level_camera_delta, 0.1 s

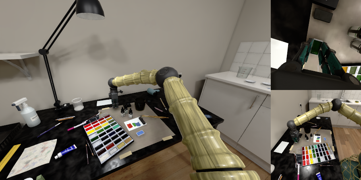R -192 520 787, -1 100 3, 33 3 -94, 29. Base. Camera 561, 0 42 91, 100 0 0

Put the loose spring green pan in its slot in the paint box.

R491480469510495508496 B500500500
